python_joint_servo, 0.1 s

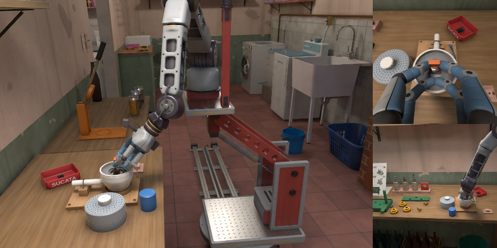R joints -71 51 108 -89 39 -121, 550 514 110, 69 6 -73, 7 -100 -1, 15, tips 18 -16 147, 18 15 146, -18 5 142, -18 -5 142. Torso joints 529. Camera 391 1418 577, -6 -93 -35, -100 8 -3
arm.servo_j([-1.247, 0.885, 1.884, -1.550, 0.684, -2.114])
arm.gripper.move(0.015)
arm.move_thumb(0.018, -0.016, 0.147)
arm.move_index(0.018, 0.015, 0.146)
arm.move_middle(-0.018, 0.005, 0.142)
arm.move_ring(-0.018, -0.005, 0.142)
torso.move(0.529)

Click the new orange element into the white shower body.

arm.servo_j([-1.247, 0.881, 1.888, -1.544, 0.683, -2.120])
arm.gripper.move(0.000)
arm.move_thumb(0.018, 0.009, 0.135)
arm.move_index(0.018, -0.018, 0.128)
arm.move_middle(-0.018, -0.015, 0.131)
arm.move_ring(-0.018, 0.015, 0.131)
